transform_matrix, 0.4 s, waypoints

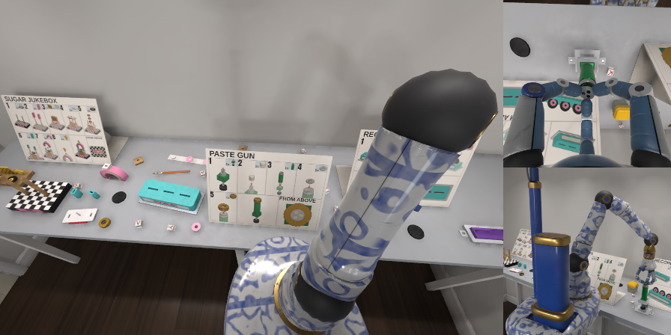R 300 -312 179, 0 0 -100, 62 78 0, 19, tips 0 -17 132, 16 8 133, -15 8 132. Base. Camera 14 143 779, 60 -6 -79, -11 -99 0
matrix: -0.781 0.625 -0.002 0.300 0.625 0.781 0.004 -0.312 0.004 0.001 -1.000 0.179; gripper: 0.019; thumb: 0.000 -0.017 0.132; index: 0.016 0.008 0.133; middle: -0.015 0.008 0.132
base: 0.000 0.000 0.000

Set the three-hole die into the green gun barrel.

matrix: -0.781 0.625 -0.002 0.300 0.625 0.781 0.004 -0.311 0.004 0.001 -1.000 0.174; gripper: 0.004; thumb: 0.000 -0.015 0.130; index: 0.014 0.008 0.132; middle: -0.013 0.006 0.130
